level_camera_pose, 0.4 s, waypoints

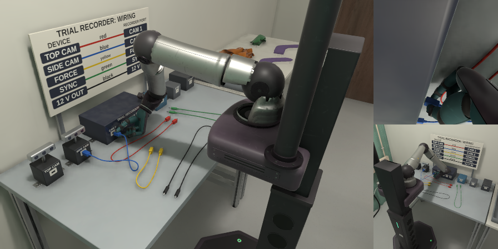R -255 656 957, -79 10 -60, 20 97 -11, 1, tips 16 36 124, 16 58 125, 6 45 63, -10 43 56, -22 42 51. Base. Camera 1502, 2 54 84, 100 -3 0
R436664489421510440520597489001t500500500i500500500m500500500r500500500l500500500 B500500500

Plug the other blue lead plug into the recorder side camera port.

R435664490421510440521597489000t502518494i503483493
